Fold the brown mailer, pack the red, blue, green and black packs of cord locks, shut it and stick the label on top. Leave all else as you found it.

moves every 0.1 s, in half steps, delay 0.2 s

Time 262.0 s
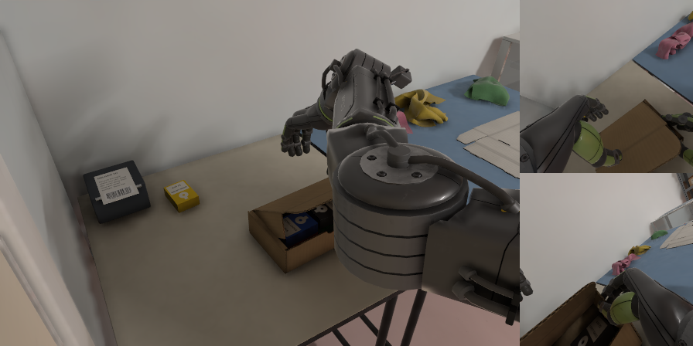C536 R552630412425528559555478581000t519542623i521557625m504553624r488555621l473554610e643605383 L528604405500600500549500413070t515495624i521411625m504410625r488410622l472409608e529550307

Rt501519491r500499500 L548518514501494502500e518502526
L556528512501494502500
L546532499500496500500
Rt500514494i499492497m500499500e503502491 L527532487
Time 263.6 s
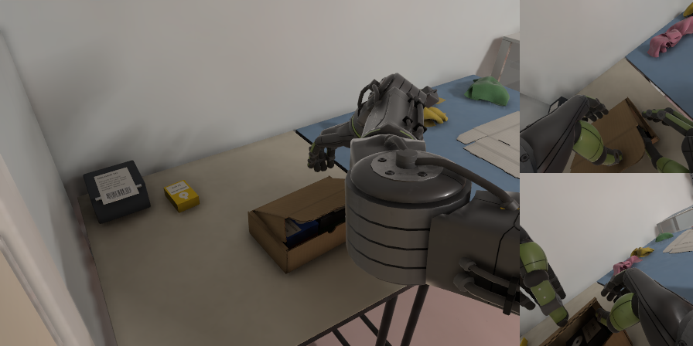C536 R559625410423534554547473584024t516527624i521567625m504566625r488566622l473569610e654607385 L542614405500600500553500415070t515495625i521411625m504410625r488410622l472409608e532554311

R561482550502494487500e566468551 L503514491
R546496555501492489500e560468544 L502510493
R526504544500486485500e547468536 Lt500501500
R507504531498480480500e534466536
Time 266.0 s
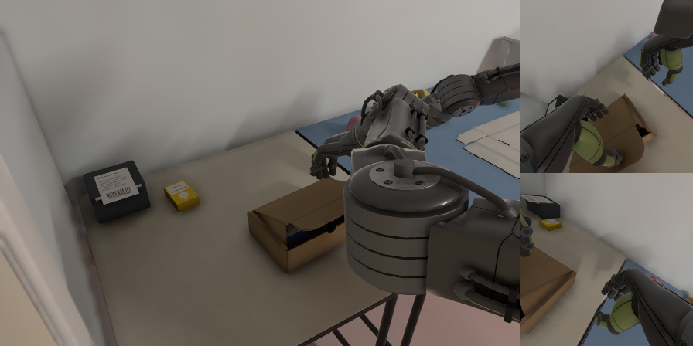C536 R566631440483597485433500574033t515523624i521571625m504571625r488571622l473574610e664561420 L543617404500600500553500415070t515496624i521411625m504410625r488410622l472409608e532556309

R474504504497474484500 L503504495
R460502493498472494500 L504512493
R443504484500470506500 L508530485
R432504477503470516500t500498500i500502500m500502500r500502500l500502500 L511546480502500501500
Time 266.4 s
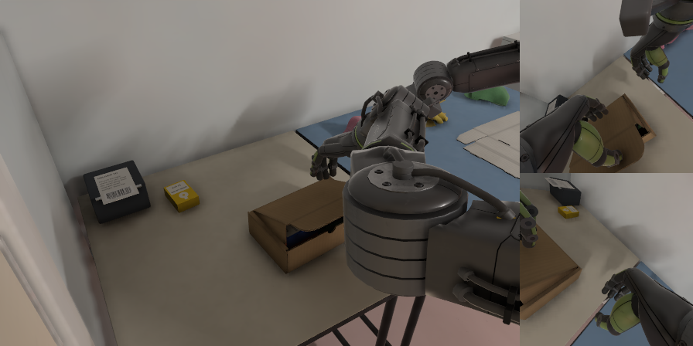C536 R562632442497598481422510562036t515521624i521572625m504573625r488573622l472575610e655559420 L543618404500600500553500415070t515496624i521411625m504410625r488410622l472409608e532556309

R427506472503472522500 L512556479t500501500
R430508471503474522500 L511556480503500503500
R447518477503480516500 L508544485505500503500
R466526479501486510500 L505530490
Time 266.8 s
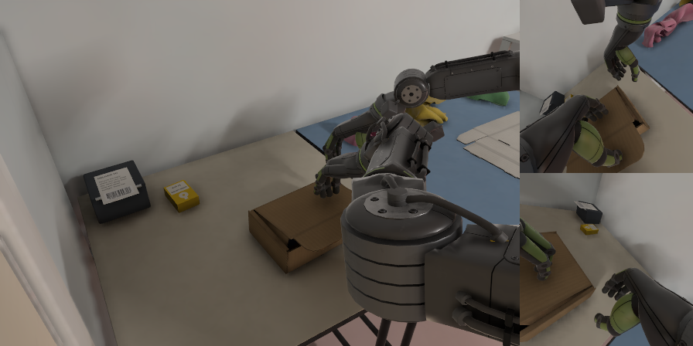C536 R547634438490597480410500544039t515520624i521574625m504575625r488575622l472577610e645564416 L545628401500600501553501415070t516496624i521411625m504410625r488410622l472409608e532562307

R486530481502492506500 L503514495502500501500
R500526481
R506516486 Lt499500500
R507506488
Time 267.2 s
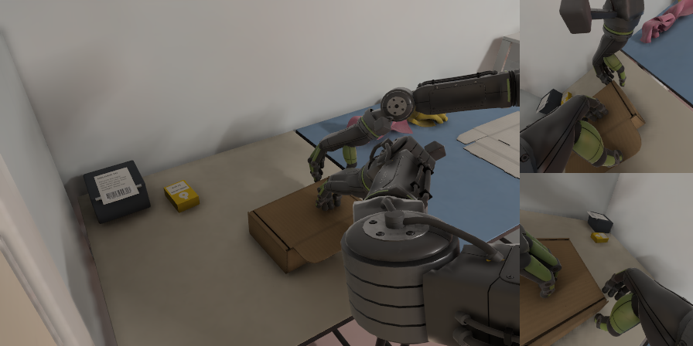C536 R540640434485597480407493536040t515520624i521574625m504575625r488575622l472577610e638571410 L545634399498600503553503415071t515496624i521411625m504410625r488410622l472409608e533566306

R503498491 L499498498
hold
Ri500499500
hold
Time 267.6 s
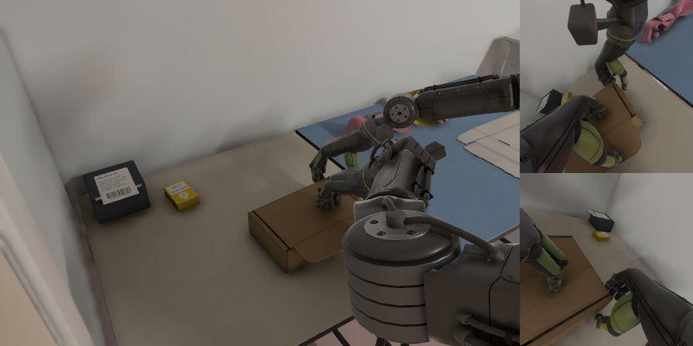C536 R541642432485597480407493536041t515519624i521576625m504575625r488575622l472577610e639572410 L546634399498600503553503415071t515496624i521411625m504411625r488410622l472409608e533566306

hold
Lm501500500
Ri500498500 L499498496t500499500
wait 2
Lm499500500
Lt500499500
hold
L499500496503498503500
L501502496508498506500t500498500
L501506496514498510500e500510492
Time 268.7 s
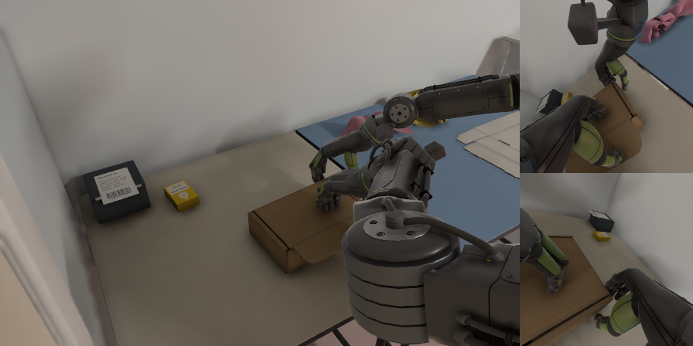C536 R541642432485597480407493536040t515519624i521575625m504575625r488575622l472577610e639572410 L545633399498600503553504415070t515496624i521411625m504411625r488410622l472409608e533566306

L499510496521498514500
L496512501526498517500
L492514507529500518500
L486508517524500516500t500494501
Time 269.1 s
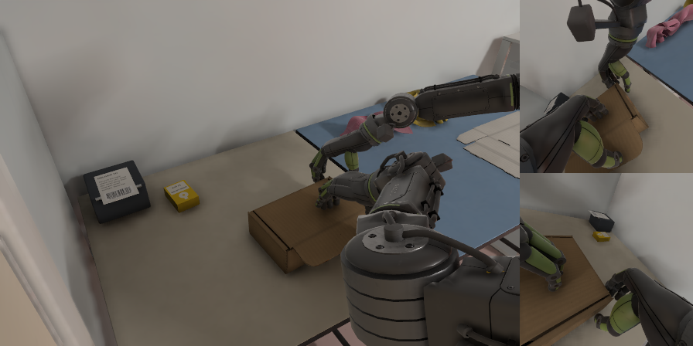C536 R541641432485597480407493536041t515519624i521575626m504575625r488575622l472577610e639572410 L545635400489598517553520418073t515499624i521411625m504411625r488410622l472409608e533570303

L482498522518500511500
Ri501496500 L480484525507500504500t501491501
Ri501494499 L484470522497500497500t502488501e498470521
Ri501493499 L485462519487498491500t502486501e498456528
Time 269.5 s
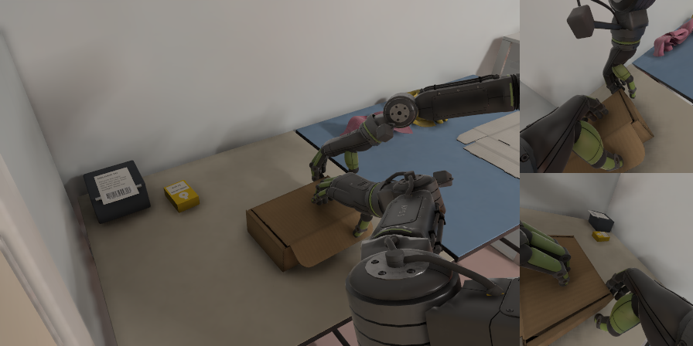C536 R541641433485597480407493536042t515519624i520578626m504575625r488575622l472577610e639572410 L542635403482594528551533420077t513503624i521411625m504411625r488410622l472409608e534574302

Ri501493499 L487462519479498486500t502486501
Ri501495500 L488468521476500484500
Ri501497500 L486476523482502489500t501499500
L486486521489500493500t500505500
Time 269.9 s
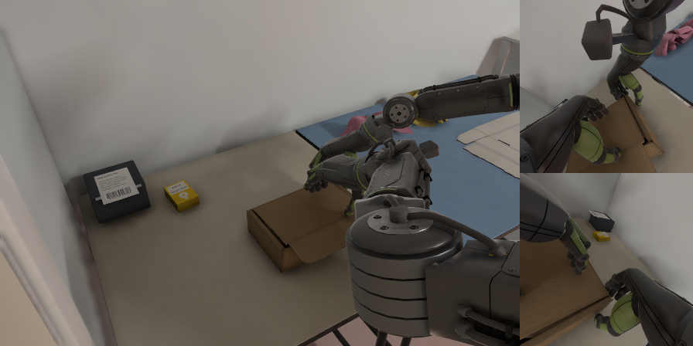C536 R541642432485597480407493536039t515519624i521573625m504575625r488575622l472577610e639572410 L540629408490598516553519418064t516490625i521411625m504411625r488410622l472409608e534566307

Ri500499500 L488494516t499507500
Ri500501500 L492498509
hold
Ri499502500
